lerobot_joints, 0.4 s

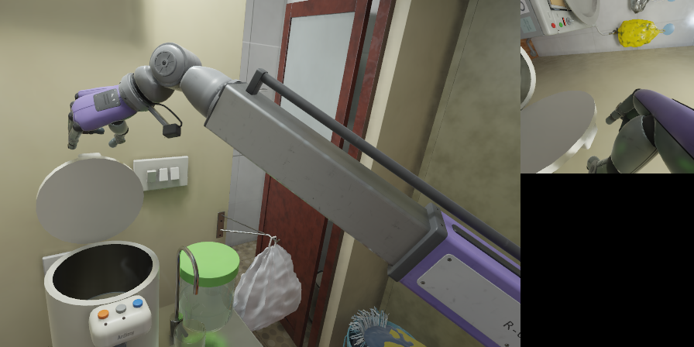R joints -33 115 318 13 -61 -73, 786 510 464, 70 0 -72, 0 100 0, 31, tips 15 13 122, 15 81 123, 6 36 87, -8 31 78, -18 32 70. Torso joints 646. Camera 127 605 649, 75 -57 -33, -56 -82 11
{"j1.pos": -33.2, "j2.pos": 114.8, "j3.pos": 317.8, "j4.pos": 12.9, "j5.pos": -61.2, "j6.pos": -72.6, "grip.pos": 34, "thumb_x.pos": 15.3, "thumb_y.pos": 12.6, "thumb_z.pos": 122.0, "index_x.pos": 14.9, "index_y.pos": 81.4, "index_z.pos": 122.9, "middle_x.pos": 6.5, "middle_y.pos": 36.3, "middle_z.pos": 86.9, "ring_x.pos": -8.3, "ring_y.pos": 31.2, "ring_z.pos": 78.2, "little_x.pos": -18.4, "little_y.pos": 32.1, "little_z.pos": 70.4, "t1.pos": 646.3}

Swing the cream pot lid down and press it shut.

{"j1.pos": -32.9, "j2.pos": 112.7, "j3.pos": 323.2, "j4.pos": 14.5, "j5.pos": -60.9, "j6.pos": -73.2, "grip.pos": 26, "thumb_x.pos": 15.3, "thumb_y.pos": 16.1, "thumb_z.pos": 122.0, "index_x.pos": 15.0, "index_y.pos": 73.3, "index_z.pos": 122.9, "middle_x.pos": 6.4, "middle_y.pos": 35.9, "middle_z.pos": 86.6, "ring_x.pos": -8.4, "ring_y.pos": 31.4, "ring_z.pos": 77.3, "little_x.pos": -18.1, "little_y.pos": 32.2, "little_z.pos": 70.6, "t1.pos": 646.3}
